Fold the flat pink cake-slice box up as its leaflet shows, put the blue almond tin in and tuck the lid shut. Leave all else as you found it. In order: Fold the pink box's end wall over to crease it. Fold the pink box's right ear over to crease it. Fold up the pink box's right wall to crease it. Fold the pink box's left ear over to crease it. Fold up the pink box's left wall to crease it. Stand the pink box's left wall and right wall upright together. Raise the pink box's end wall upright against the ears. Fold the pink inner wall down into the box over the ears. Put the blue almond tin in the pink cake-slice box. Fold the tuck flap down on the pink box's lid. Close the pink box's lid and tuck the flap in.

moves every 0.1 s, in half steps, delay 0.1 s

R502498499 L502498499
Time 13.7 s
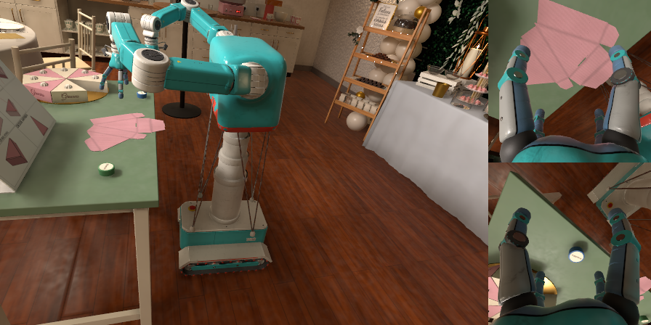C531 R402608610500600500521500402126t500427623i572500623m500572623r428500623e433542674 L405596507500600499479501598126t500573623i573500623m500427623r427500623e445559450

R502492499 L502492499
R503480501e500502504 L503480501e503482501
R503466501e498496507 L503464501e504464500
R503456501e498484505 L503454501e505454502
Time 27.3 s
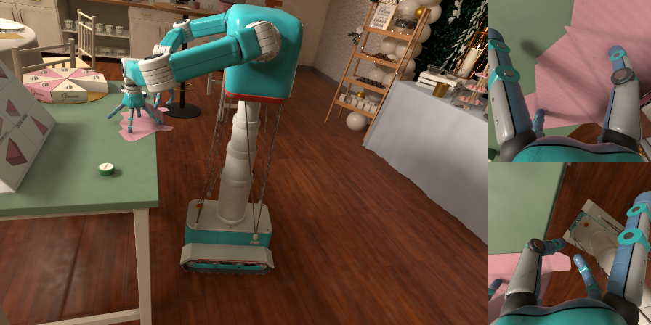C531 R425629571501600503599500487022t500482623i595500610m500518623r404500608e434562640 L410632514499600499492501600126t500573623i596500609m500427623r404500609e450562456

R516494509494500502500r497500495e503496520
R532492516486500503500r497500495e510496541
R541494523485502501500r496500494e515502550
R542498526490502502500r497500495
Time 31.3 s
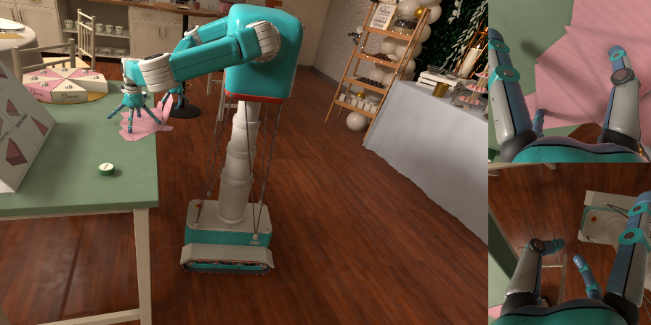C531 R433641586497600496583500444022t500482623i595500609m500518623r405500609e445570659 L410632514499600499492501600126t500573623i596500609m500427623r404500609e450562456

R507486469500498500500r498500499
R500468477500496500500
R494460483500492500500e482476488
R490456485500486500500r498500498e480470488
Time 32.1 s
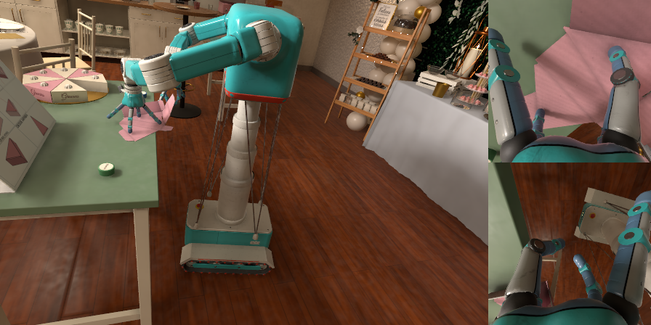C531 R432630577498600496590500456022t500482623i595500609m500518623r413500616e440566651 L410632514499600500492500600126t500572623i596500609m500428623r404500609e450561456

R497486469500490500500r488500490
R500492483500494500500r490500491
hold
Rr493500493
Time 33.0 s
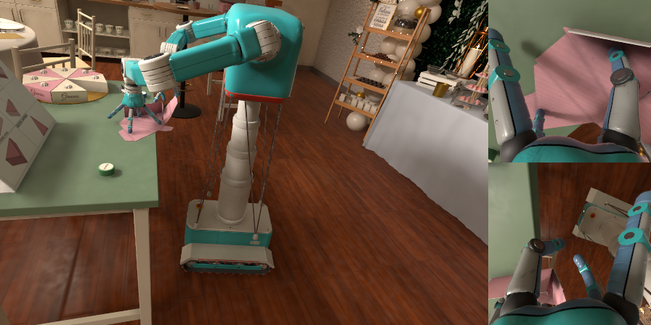C531 R429627573498600496594500466022t500482623i595500609m500518623r399500604e437564647 L410632514499600499493501600126t500571624i596500609m500427623r404500609e450561456

R458468491515456499500r502500502
R453466473521448498500r505500505
R452468465523446500500r505500505 Lt500499501m500504501
R454472460523446500500r504500504
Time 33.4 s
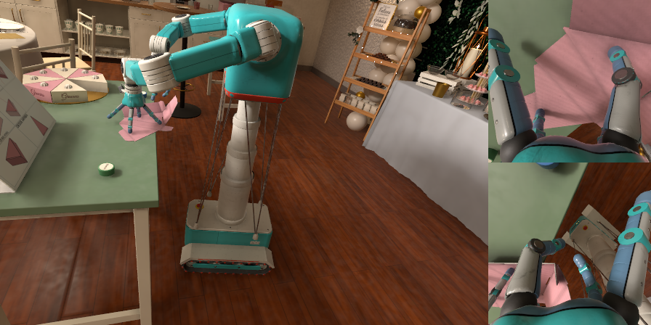C531 R420620570499600507600501500022t500482623i595500609m500518623r401500606e432556640 L410632514499600499493501600126t500572623i596500609m500427624r404500609e450561456

R458484452522450500500 Lt500498501
R461500444519454504500
R471514447515464505500
R482526464510476505500
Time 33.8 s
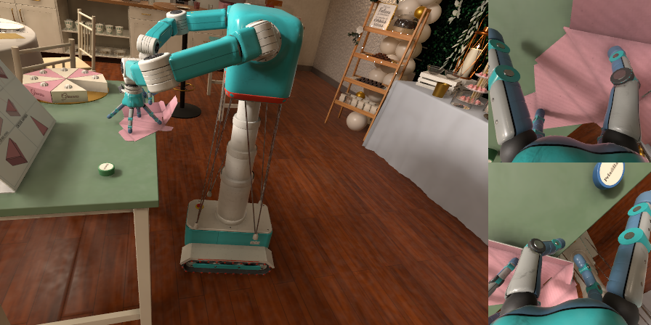C531 R411618560492598521593500536022t500482623i595500609m500518623r404500608e430550620 L410632514499600499493501600126t500572624i596500609m500428623r404500609e450561456

R490532480506488504500
R497538493
R501536497
R501528502
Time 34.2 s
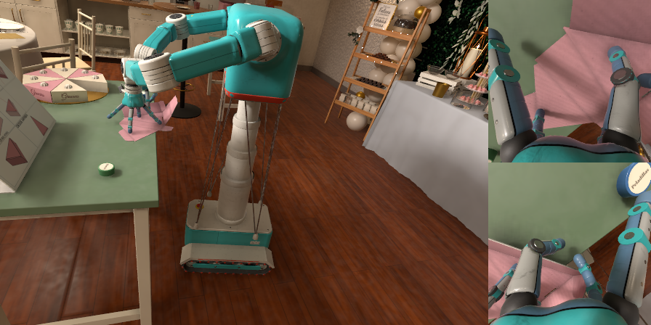C531 R409626556489596524590500543022t500482623i595500609m500518623r404500608e432553611 L410632514499600499493501600126t500572624i596500609m500428623r404500609e450561456

R500520504
R498516507503498501500
R498514507 Lm500503501
R499516509505500502500
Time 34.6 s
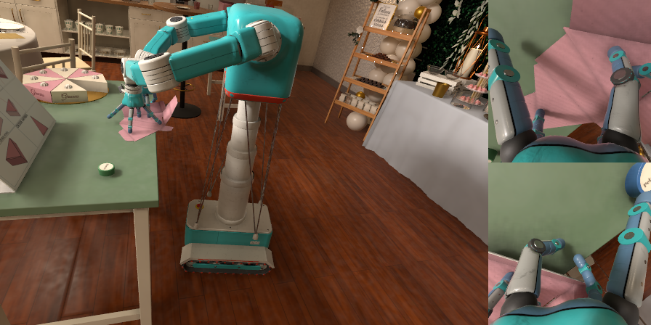C531 R408630557488596524590500543022t500482623i595500609m500518623r401500606e432556611 L410632514499600499493501600126t500572624i596500609m500428623r404500609e450561456

R499516509
hold
Rr505500505
Rr508500508
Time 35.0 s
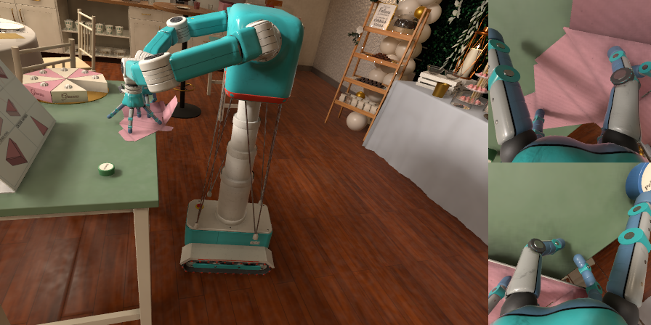C531 R407631558488597523590501543022t500482623i595500609m500518623r397500602e432557612 L410632514499600499493501600126t500571624i596500609m500427623r404500609e450562456

Rr509500509
Rr510500510 L505498496
L505476490499498498500
Rr512500511 L514460482500502500500
Rr513500512 L530458473503512501500t500501500m500499500
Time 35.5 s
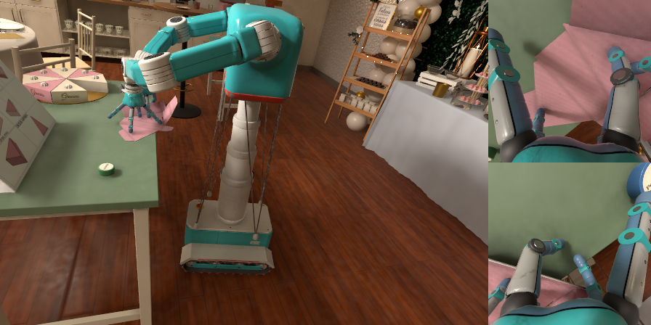C531 R407631558489597523590501544022t500482623i595500609m500518623r398500603e432557612 L411630513500600499492501600126t500571624i596500609m500429624r404500609e450561455

R503510503r514500512 L555472466501520502500t500502499m500498499
Rr514500512 L575488460501530502500t500502499m500498499
Rr515500512 L587498460501536502500
Rr515500513 L591500458501536504500m500499500
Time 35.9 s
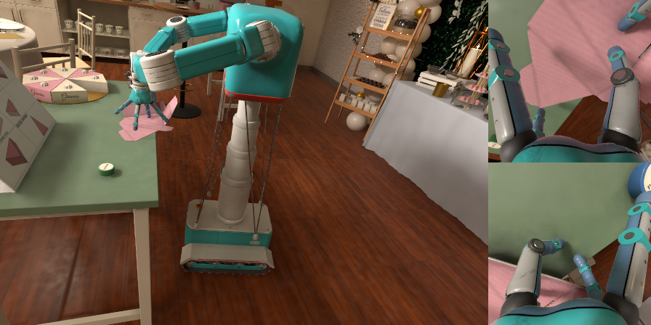C531 R408631557489597522590501544022t500482623i595500609m500518623r400500604e432557612 L422624506498600500506500600126t500572623i596500609m500428623r404500609e455556443

L592500460501536504500
Rr516500513 L593504462499536503500
Rr517500513 L588508472497532499500
Rr517500513 L586516484497528493500
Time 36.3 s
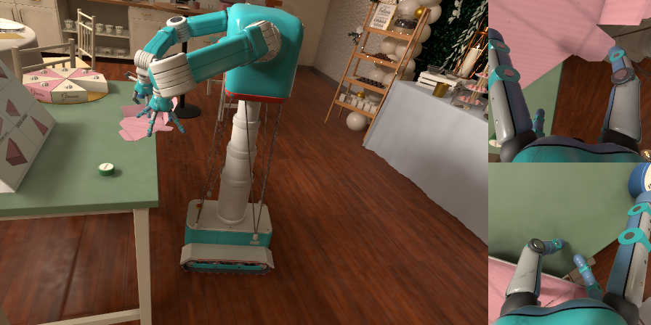C531 R408631557489597522590501544022t500482623i595500609m500518623r401500605e432557612 L442625498495600501533500594126t500572623i596500609m500427623r404500609e465554431

L584522495496526491500
Rr518500513 L585524499495524491500
L577528500495522493500
L558534499499518496500
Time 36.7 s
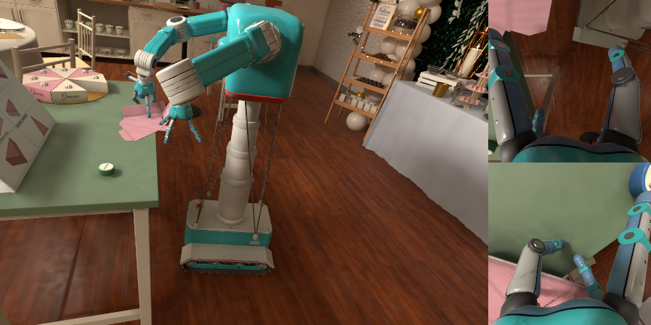C531 R408631557489597522590501544022t500482623i595500609m500518623r401500606e432557612 L460630496500600499551501586126t500572623i596500609m500427623r404500609e470558428

L537540501503512503500
Rr521500515 L513546501507504508500
L496540506508500510500
Rr522500515 L479524512505498507500
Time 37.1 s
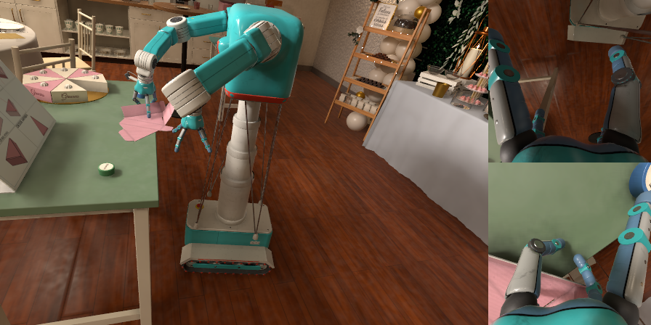C531 R408631557489597522590501544022t500482623i595500609m500518623r401500606e432557612 L469639496499600501559500581126t500572623i596500609m500427623r404500609e474564427

Rr522500516 L475504518501496504500
Rr520500514 L477484519501492502500
Rr520500515 L483472517500488500500
Rr521500515 L487464516500486500500
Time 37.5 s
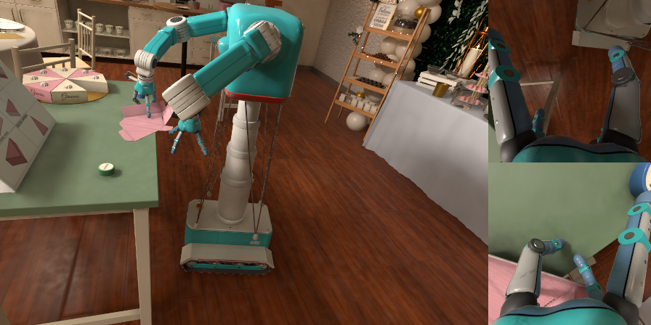C531 R408631557489597521590501544022t500482623i595500609m500518623r402500606e432557612 L465641499496600503556500583126t500572623i595500609m500427623r404500609e473567429

Rr521500515 L485464517500486500500i505500496
Rr522500515 L481468516500484500500
Rr522500516 L474478516500484500500
Rr523500516 L469490514500484500500i503500497
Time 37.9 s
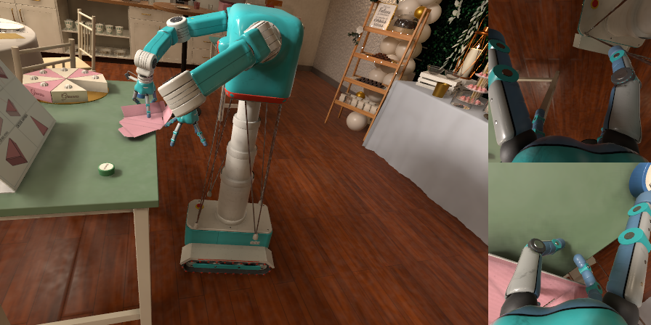C531 R408631557489597521590501544022t500482623i595500609m500518623r402500607e432557612 L461634503495600502547500588126t500572623i595500610m500427623r404500609e469565431

L467502515500484500500i503500497
Rr521500515 L471512513500484500500
L481514512500488500500i501500499
L491508505i502500498
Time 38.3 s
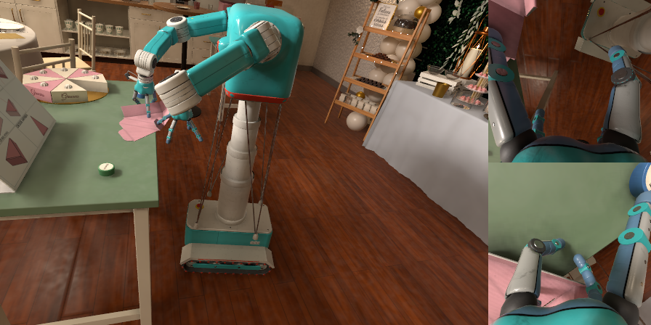C531 R408631557489597521590501544022t500482623i595500609m500518623r403500607e432557612 L455634506495600501536500593126t500572623i596500608m500427623r404500609e467567435

hold
Rr521500514
Li500500501
hold
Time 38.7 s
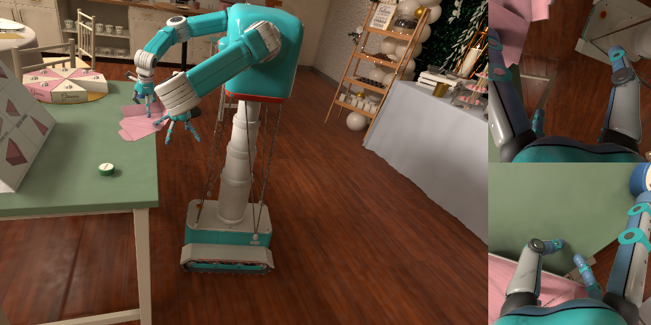C531 R408631557489597521590501544022t500482623i595500609m500518623r403500608e432557612 L454635507495600501534500594126t500572623i598500607m500427623r404500609e466568436

Rr523500515
Rr524500515 L498500501i499500501
Li499500501
Rr524500515 Li498500502
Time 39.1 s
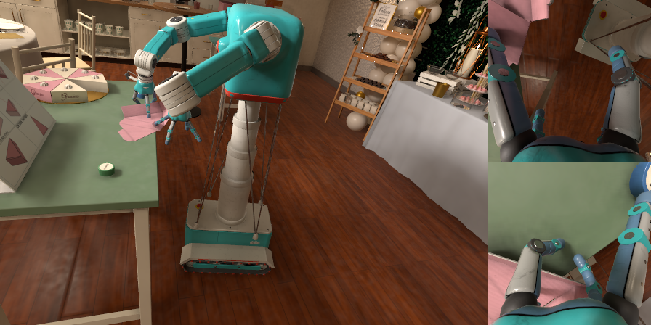C531 R408631557489597521590501544022t500482623i595500609m500518623r403500608e432557612 L454635507495600501534500594126t500572623i598500607m500427623r404500609e466568436

Rr524500515
Rr525500516
hold
L502494495500502500500
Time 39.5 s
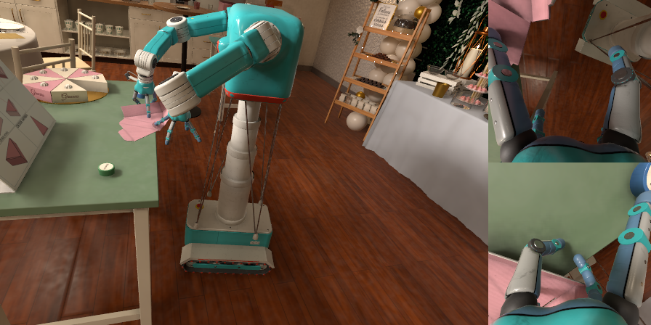C531 R408631557489597521590501544022t500482623i595500609m500518623r403500608e432557612 L454635507495600502534500594126t500572623i597500608m500427623r404500609e466568436

L509482479500508500500
L518476463499512498500
L521490455
L522510457500500500500
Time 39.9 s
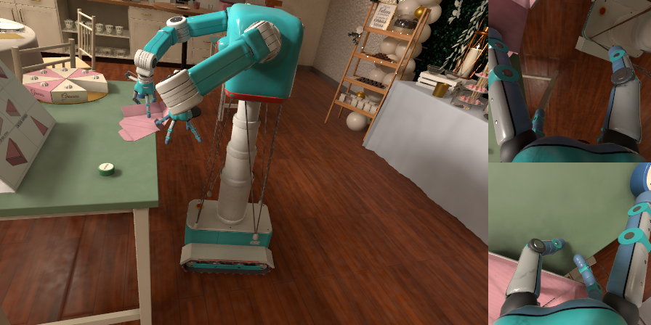C531 R408631557489597521590501544022t500482623i595500609m500518623r403500608e432557612 L456633502495600502539500592126t500572623i596500608m500427623r404500609e468564432

L518530474500496500500
L512542491500494500500
L505542509500494500500
L499530520e489524521
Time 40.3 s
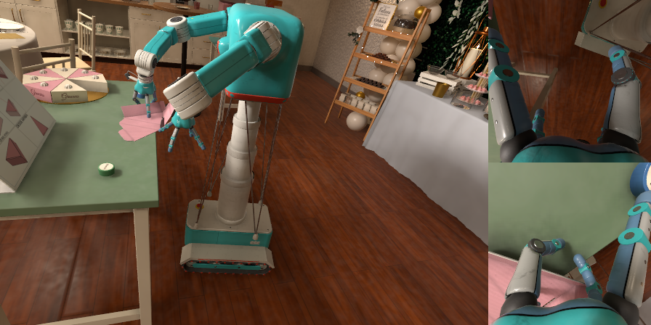C531 R408631557489597521590501544022t500482623i595500609m500518623r404500608e432557612 L460638497495600502537500593126t500572623i596500609m500427623r404500609e474566427

L493510531
Rr525500516 L487490533
L487472522500502500500
L485462510500506500500
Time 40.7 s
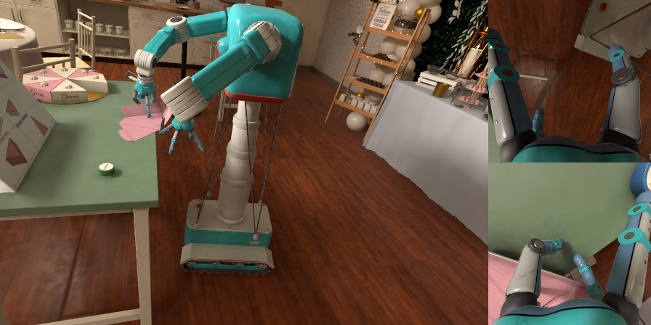C531 R408631557489597521590501544022t500482623i595500609m500518623r404500608e432557612 L458642502495600502536500593126t500572623i596500609m500427623r404500609e471569432

L483458506500512500500
L478458511500516500500i505500496
L474462516500520500500
Rr523500515 L470468522501520502500i508500493
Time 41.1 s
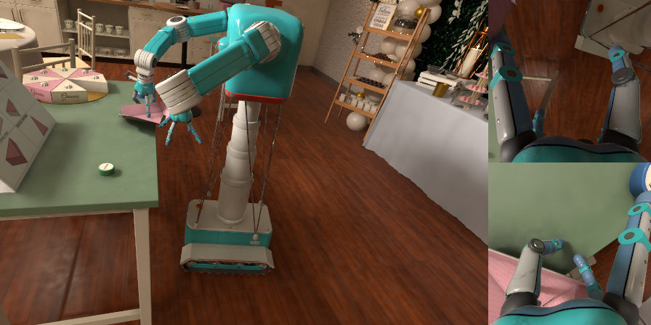C531 R408630557489597521590501543022t500482623i595500609m500518623r405500610e432557612 L456634504496600502543500590126t500572623i591500613m500427623r404500609e467565433

Rr522500514 L471476526501516502500i509500491
L478484526502512499500i506500494
Rr522500514 L487492516502508499500
Li505500495
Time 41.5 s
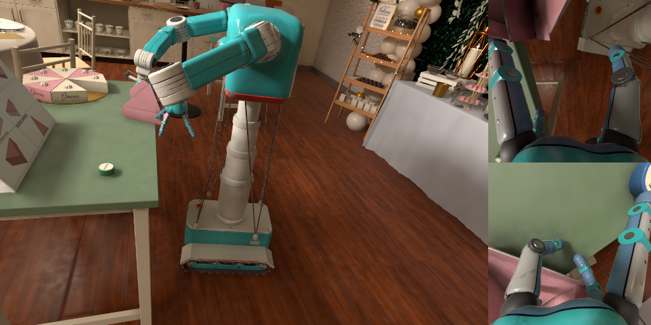C531 R408630557489597521590501543022t500482623i595500609m500518623r406500610e432557612 L450629508496600502553500585126t500572623i594500610m500427623r404500609e462562437

L500498504i507500493
Rr519500512 L500498504
Rr518500512 L503498501500500500500i508500492
Rr518500511 L515498488501494502500
Rr517500511 L525490475501490502500i507500492
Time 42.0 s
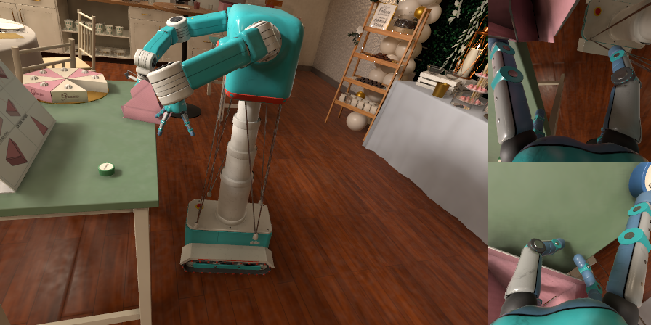C531 R408630557489597521590501543022t500482623i595500609m500518623r406500611e432557613 L450629509496600503553500585126t500572623i594500611m500427623r404500609e461562437

Rr517500511 L527472470499486496500i503500496
Rr518500512 L521448477496484489500i503500496
Rr517500511 L515420488491484482500i503500496
L507402495489484478500i502500496
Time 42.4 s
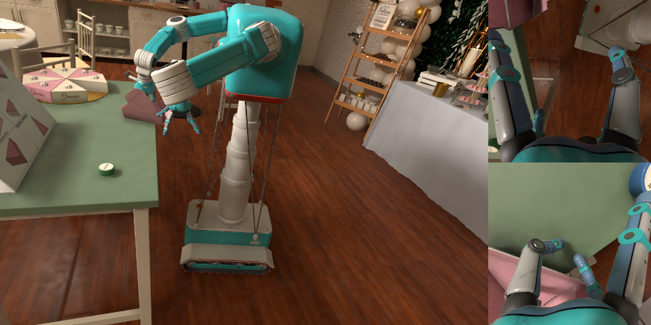C531 R408630557489597521590501543022t500482623i595500609m500518623r406500610e432557613 L455623504498600501544499590126t500572623i596500609m500427623r404500609e465558433

Rr517500511 L503396497490484474500i502500497
Rr516500511 L492402497491482476500i501500499
L466426500492478486500i501500499
Rr516500511 L437450503495474493500i501500499
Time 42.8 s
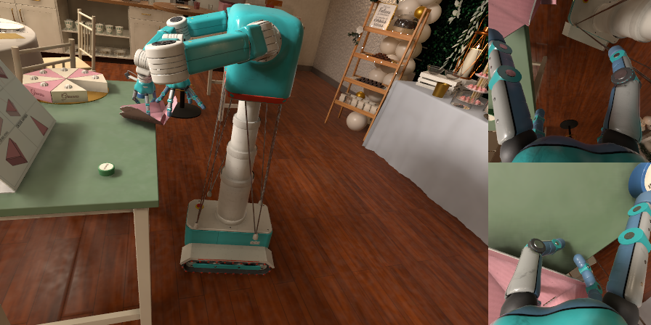C531 R408630557489597521590501543022t500482623i595500609m500518623r405500610e432557613 L456602503515599495532500595126t500572623i595500609m500427623r404500609e459546434

Rr516500511 L413468503498470501500i502500498
Rr516500511 L401478504498468505500
Rr515500511 L396482504498466507500e480484525
Rr515500510 L394482504498466507500e479484528
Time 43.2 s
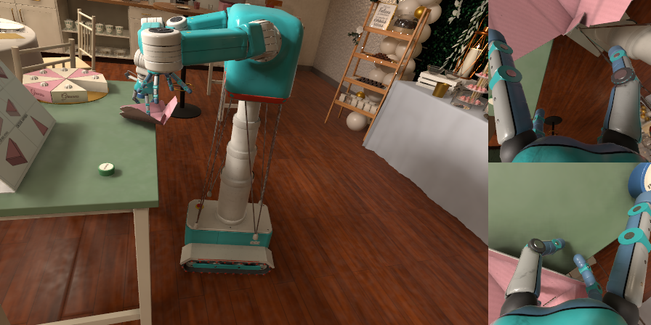C531 R408630557489597521590501543022t500482623i595500609m500518623r405500609e432557613 L439594503517598496511502599126t500572623i595500610m500427623r404500609e455541438

L396482504498466507500e476488533
L398486509498470507500e473490541
L402498519498476507500e469500553
Rr516500511 L407512532500484504500e466508567
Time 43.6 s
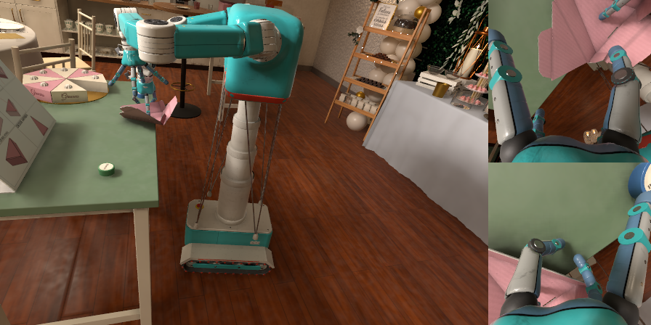C531 R408631557489597521590501543022t500482623i595500609m500518623r405500609e432557613 L417591505513599499486503599126t500572623i595500610m500427623r404500609e450538445

L414526544
L421536552
L430542553499500503500
L445550547
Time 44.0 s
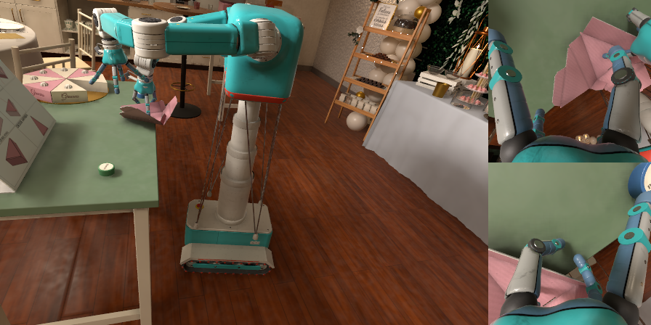C531 R408631557489597521590501543022t500482623i595500609m500518623r405500609e432556612 L398595513512599500479502598126t500572623i595500610m500427623r404500609e442541462

L472564539
L495572532
L508572525
L508560521
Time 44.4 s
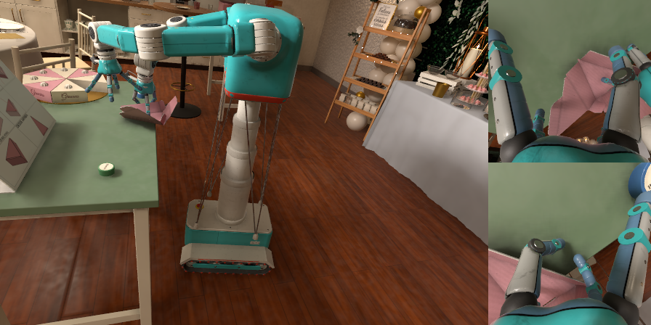C531 R408631557489597521590501543022t500482623i595500609m500518623r405500609e432557612 L390608522511599500479503598126t500572623i595500610m500427623r404500609e440547477

L505534513
Rr515500511
hold
hold
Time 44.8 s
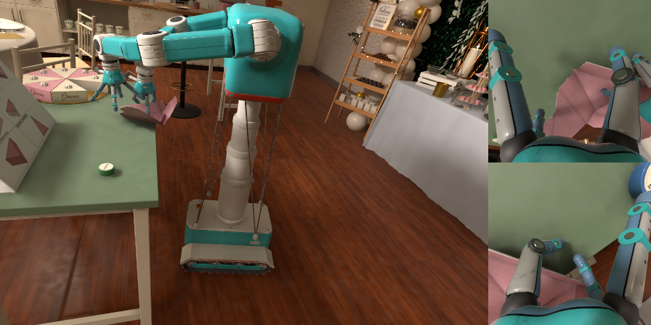C531 R407631557489597521590501543022t500482623i595500609m500518623r404500609e432557612 L391617525511599500479503598126t500572623i595500610m500427623r404500609e441552480

Rr514500511
Lt500498500i502500498m500502500
L499510503500502500500t500495500m500505500
Rr512500509 L498528507t500495500
Rr512500509 L500538506500502500500t500496500m500504500
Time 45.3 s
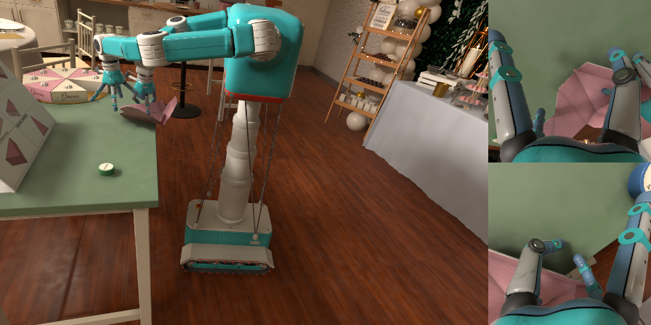C531 R407630557489597521590501543022t500482623i595500609m500518623r405500609e432556613 L391618525511599500479502598126t500570623i595500610m500430624r404500609e441552481

Rr512500509 L501538504t500496500i502500498m500504500
Rr512500509 L502532499m500504500
L503526501499500498500t500497500m500504500
L503520501t500498500m500504500
